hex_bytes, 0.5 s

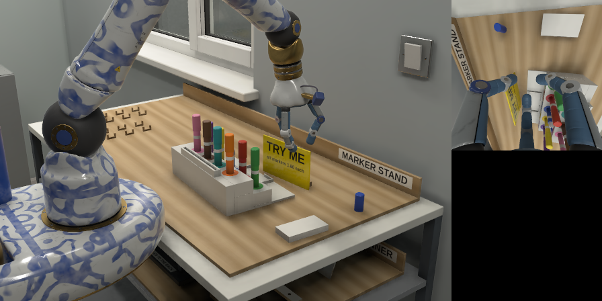R 151 449 1188, 15 99 2, -99 15 -3, 38, tips 0 -27 147, 23 13 147, -23 14 147. Base. Camera 612, -1 37 93, 100 2 0

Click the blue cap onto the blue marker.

9B83B9B566967D1476BBE800800800800800800800800800800800800
